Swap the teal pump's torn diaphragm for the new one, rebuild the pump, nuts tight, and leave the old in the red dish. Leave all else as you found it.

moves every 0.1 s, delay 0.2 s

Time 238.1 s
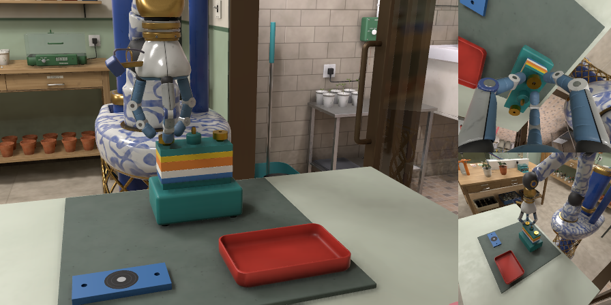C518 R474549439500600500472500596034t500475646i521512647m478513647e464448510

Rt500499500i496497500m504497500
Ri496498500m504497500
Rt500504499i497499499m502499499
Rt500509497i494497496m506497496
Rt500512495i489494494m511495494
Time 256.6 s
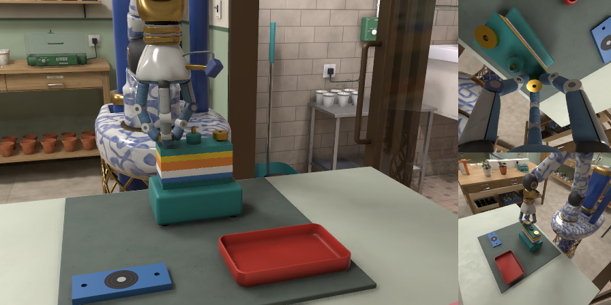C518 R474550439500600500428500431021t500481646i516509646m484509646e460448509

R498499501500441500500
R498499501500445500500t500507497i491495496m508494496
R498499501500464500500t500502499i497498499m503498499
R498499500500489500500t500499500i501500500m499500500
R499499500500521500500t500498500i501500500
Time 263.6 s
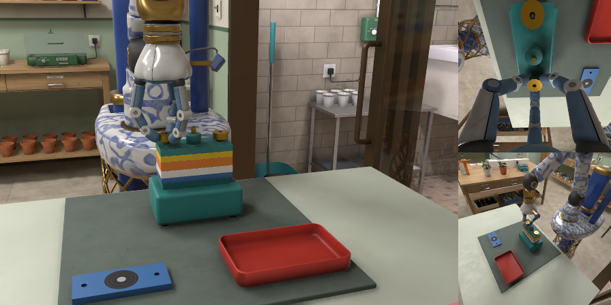C518 R474550439500600500487500401021t500481645i516509646m485510646e459448509

R499499501500489500500t500499500i501500500m499500500
R499499501500521500500t500498500i501500500
R499499500500547500500t500498500i501500500m499500500
R499500500500557500500t500498500i500501499
R499500500500559500500t500499500m499500499
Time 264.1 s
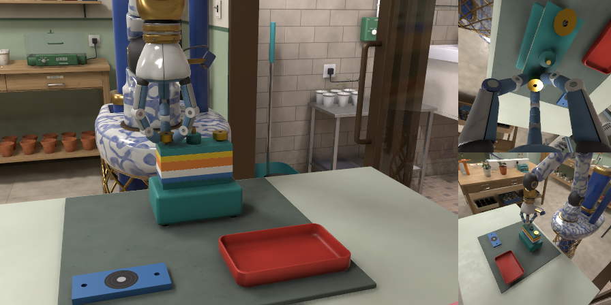C518 R474550439500600500505500400025t500479646i519509647m483511646e459448509

R500499500500559500500
R500499500500559500500
R500500500500559499500
R500500500500559499500i501501500m498501501
R500500500501559500500t500499501
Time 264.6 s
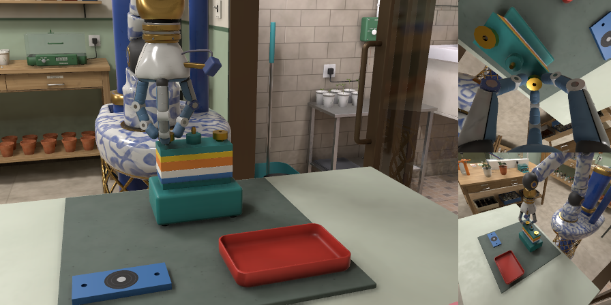C518 R474550439500600500413500452027t500478646i519510646m482511645e461448509

R500500500501559500500
R500500500500559500500i501501501
R500500501500559500500t500502501i499500501m501499501
R500499500500559500500t500505500i497498501m503498501
R500500500501555500500t500505500i496498500
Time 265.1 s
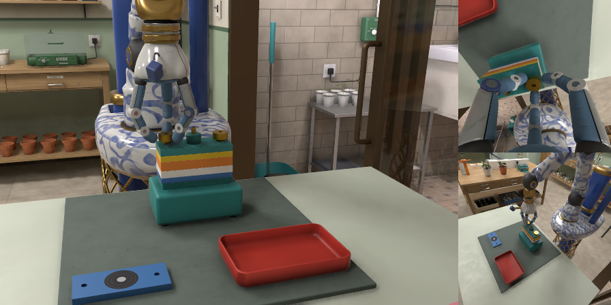C518 R474550439500600500419500558030t500477647i520511646m481511646e463448510

R500500500501534500500t500505500i495497500m505497500
Rt500503498i497498498m503498498
Rt500507497i494496497m507495496
Rt500509495i491495495m510494494
R499500500500496500500t500508496i493496496m508495495
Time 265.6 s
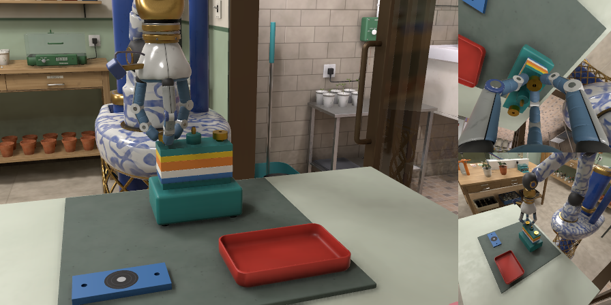C518 R474550439500600500469500595023t500480648i517509647m483510648e465448510

R499499500499476500500t500508497m508495496
R499499501499454500500i492496496m509495495
R499499501500444501500t500509496i492494496m511495495
R500499500500442501500t500511495i491494495m512495494
R500499500500441500500
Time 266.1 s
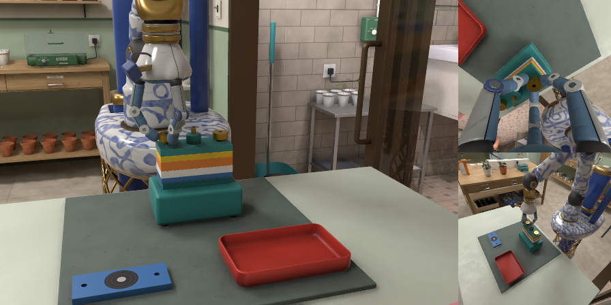C518 R474550439500600500430500571022t500480647i515509646m483508646e464448510

R499499501500441500500
R499499501500442500500
R499499500500442499500
R499499500500442499500
R499499500499442500500
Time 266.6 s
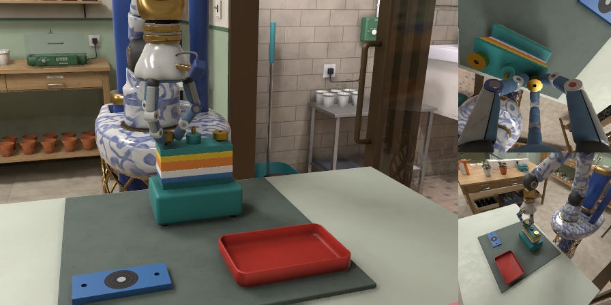C518 R474550439500600500405500469021t500481646i516509646m485509646e462448509

R499498500499442500500
R500497500500447500500
R500497500500467500500i489494494m510493495
R500497500
Rt500508497i490495496m508494497
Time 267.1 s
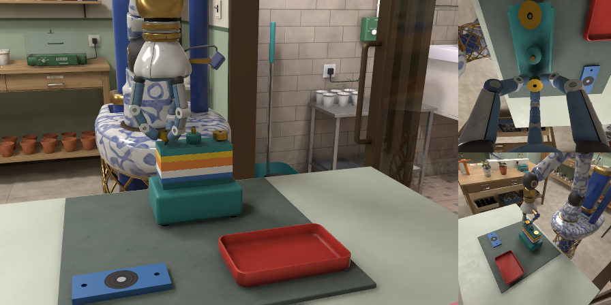C518 R474549439500600500472500404021t500481646i516509646m485510646e459448509

R499499500500500500500t500507497i493496497m506495497
hold
R500500500
hold
hold
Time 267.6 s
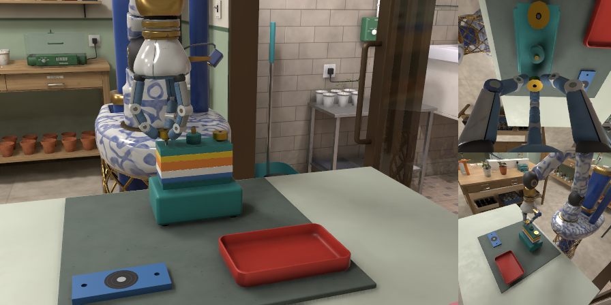C518 R474548439500600500482500402021t500481646i516509646m484509646e459448510

R500498501
R500496500
R500494500
R500494500
R500495500
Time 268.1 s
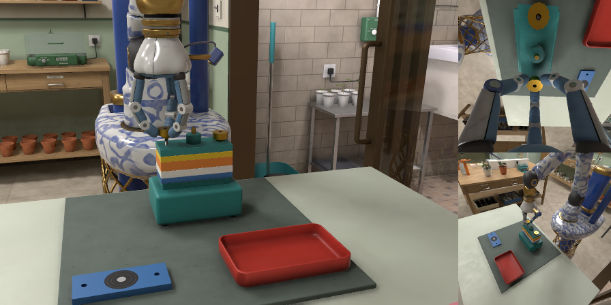C518 R474547439500600500482500402021t500481646i516509646m484509646e459448510

R500496500
R500497500
hold
hold
hold
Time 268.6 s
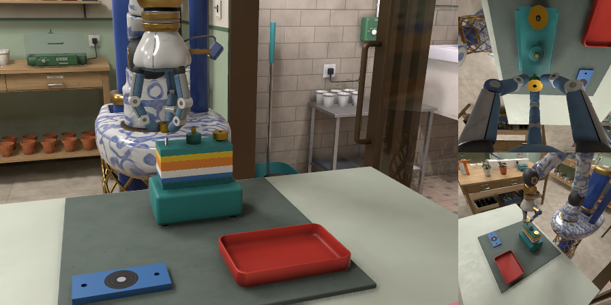C518 R474545439500600500482500402021t500481646i516509646m484509646e459447511

R501493500
R505486500500499500500
R517481499500498500500
R530481497500497500500
R546491496501495500500
R557503495501494500500i492495496m508495496
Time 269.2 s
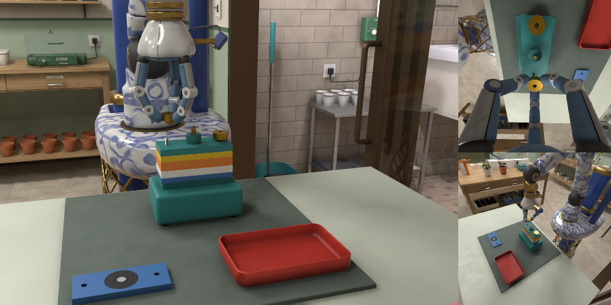C518 R478540439500600500483500401021t500481646i516509646m484509646e459447512

R560518494500494500500t500508497i491494496m510494496
R557530495500493500500t500509496i490494495m511493495e521514472
R550540496500492499500t500510496i489493495m511493494
R543548496499493499500
R533553497499494499500
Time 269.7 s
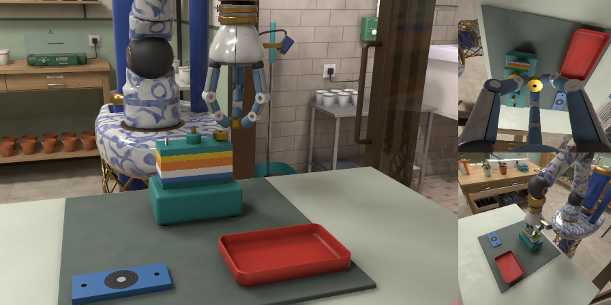C518 R506545437499600501494500400021t500481646i516509646m484509646e469452502

R523554498499494499500
R513547499499495499500
R506536499
R502525500500499499500
R500518500500499500500
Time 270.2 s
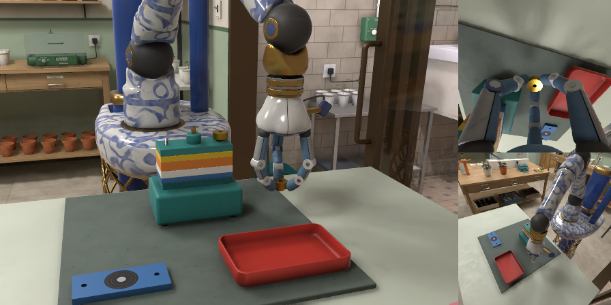C518 R523572436499600500506500400021t500481646i516509646m484509646e481463488

R499514500t500508496i491495495m509494495
R499511500t500507497i493496496m507495496
R499507500
R499505500t500505498i495497498m505496498
R500503500500499500500t500502499i498499499m502499499
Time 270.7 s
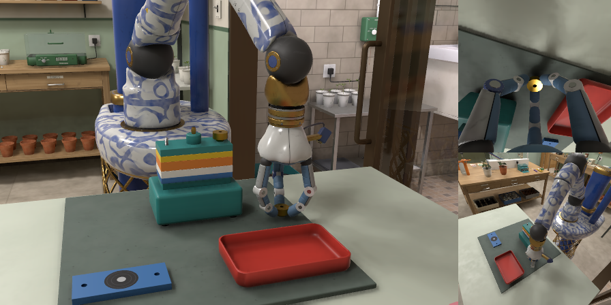C518 R524582436500600500508500400021t500481646i516509646m484509646e484468485

Rt500499500i501500500m499500500
Rt500499500m499501500
Rt500498500i502501500m499501500
Rt500498500i502501500m498501500
Rt500494500i505503500m495503500
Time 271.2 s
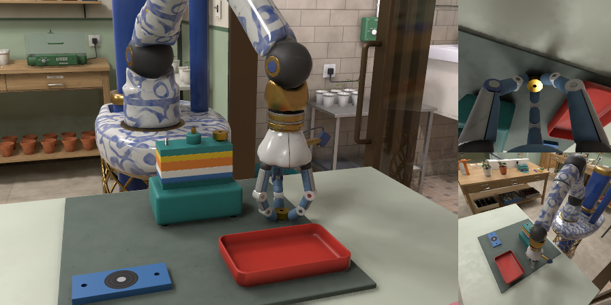C518 R524583436500600500508500400024t500480646i517510646m483510646e484469484

Rm495503500
hold
R500499500i502501501
R500493500m499500500
R499484500t500501500m500499500
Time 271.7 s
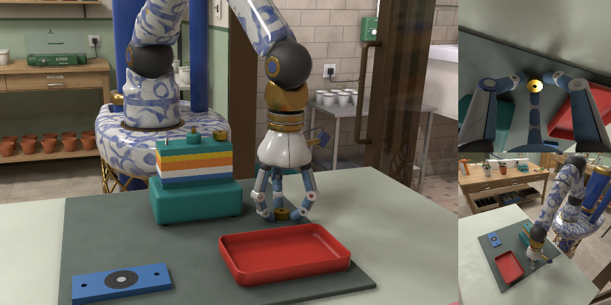C518 R524583436500600500508500400035t500474647i522513646m478513646e484469484

R498470501500498500500
R496457502500496499500
R489447505500494500500
R480442508500493500500
R469446512501492500500
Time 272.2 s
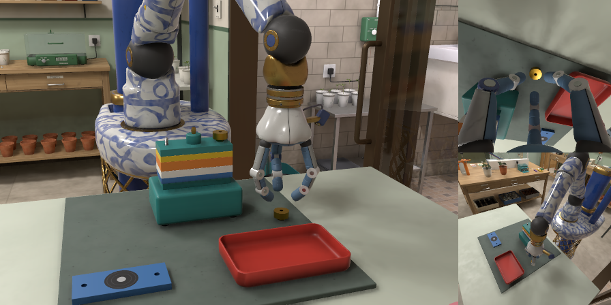C518 R523571436500600500511500401036t500474646i523513647m477513646e480463489

R461453516501492500500
R458466517501493501500
R460480516500495501500
R470493512501497501500
R482500507501498501500
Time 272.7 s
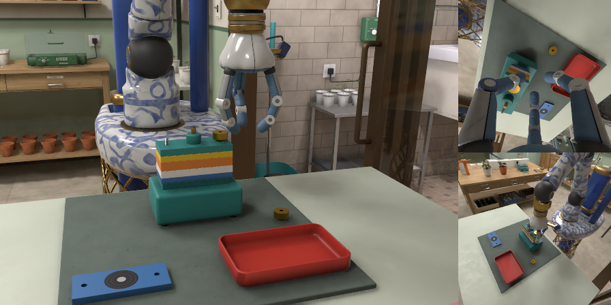C518 R506544443501600499525499403036t500474646i523513647m477512646e466450506

R492503502
hold
R499500500
hold
hold
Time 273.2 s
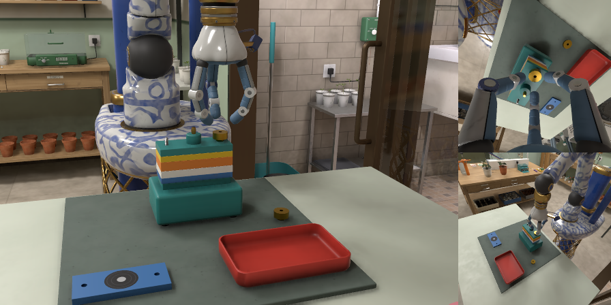C518 R496543446500600500528500404036t500474646i523513647m477512646e462447512

R500504500
R500509500
R500514500
R500516500t500503500i497498500m502499500
R500512500t500505500i495497500m507497500
R500507500m508496500
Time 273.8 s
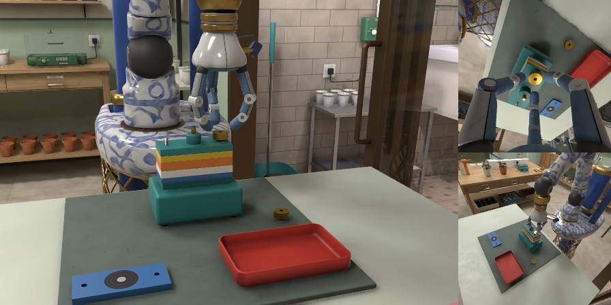C518 R496547446500600500528500404036t500474646i523513647m477512646e463448510

R500504501t500505500i495497500m504498500
Rt500505500i495497500m504498500
Rt500501500i498499499m501499500
Rt500503498i494497497m506497497
Rt500506496i490494494m511494494
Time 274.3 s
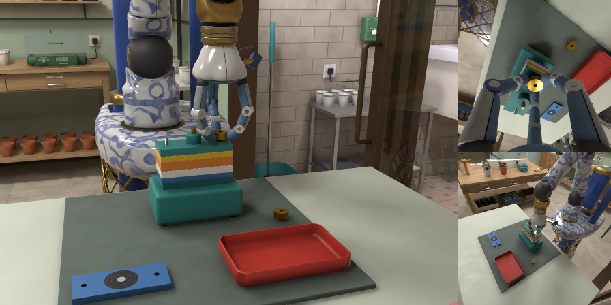C518 R496551446500600500528500404023t500481647i518510648m483510647e463448509

Rt500509496i487493493m513492493
R500499500500496500500t500507497i490494495m510494495
R500499500500476500500t500505498i492496496m508496496
R500499500500453500500
R500499500500443500500i492494496m510497496
R500499500500441499500t500506497i491492495m512497495
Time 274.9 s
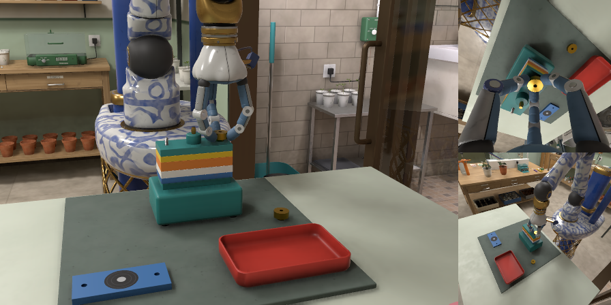C518 R496551446500600500543500410021t500482646i516510646m484508646e463448508

R500499501500441499500t500507497i490491494m513497494
R500499501499441500500
R500499501499441500500m514496494
R500499501500441500500
R499499501500441500500m514497494
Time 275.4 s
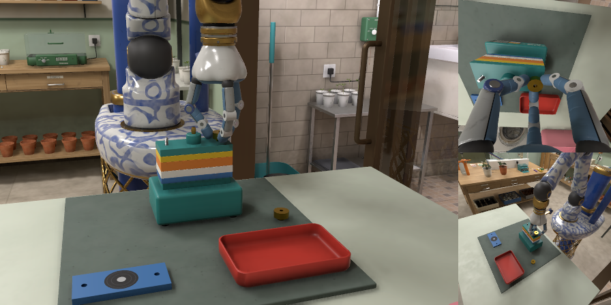C518 R497551446500600500600500498021t500482645i516510646m484508646e461448507

R499499502500441500500
R499499502500441500500
R499499501500441500500
R499499501499441500500
R498499501499445500500t500506498i493493496m511498496
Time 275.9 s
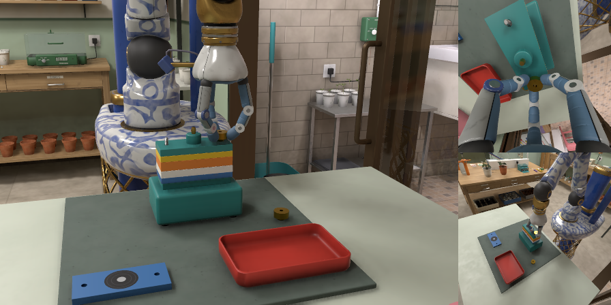C518 R497551446500600500546500589021t500482646i516510646m484508646e458449506

R498499501500464500500t500502499i497498499m504499499
R498499501500489500500t500499500i500501500m499500500
R498499501500521500500i501501500m499501500
R499499501501547500500t500499500i502501500m499502500
R499500500501558500500t500499500i503501500m499502500
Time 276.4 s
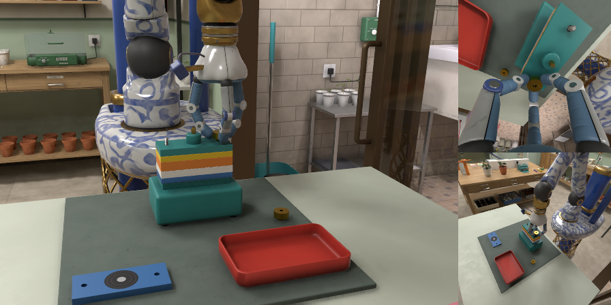C518 R497551446500600500472500596022t500480646i516510646m483507646e456449505

R500500500500559500500t500498499i502501500m499501499
R500500500500559501500t500499499
R500500500501559500500
R500499500501559500500
R500499500500559500500m500499500
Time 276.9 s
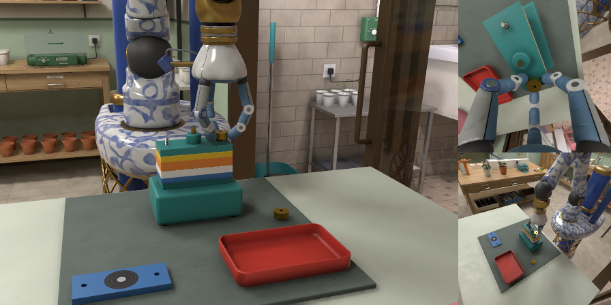C518 R496551446500600500567500575028t500478646i519511646m481510646e459449507

R500500500500559500500
R500500500501559500500t500499501i501500500m499500500
R500500500501559500500m499501500
R500500500500559500500t500500501i499499500m500502500
R500500500500558500500t500504501i497498501m500502501
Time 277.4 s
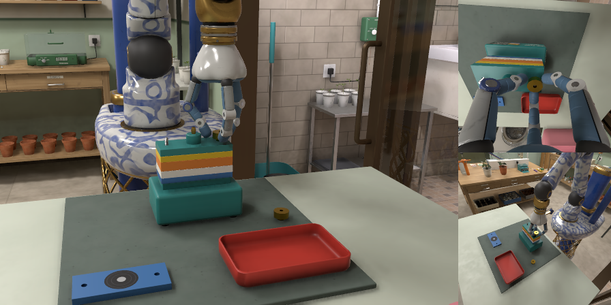C518 R496551446500600500596500472028t500478645i519512646m480510646e461448508

R500500500501555500500
R499500500501536500500t500505500i496498500m499500500
R499500500500511500500t500502499i497498499m503498499
R500499500500479500500t500505497i492496496m507495497
R500499500500453500500m508495497
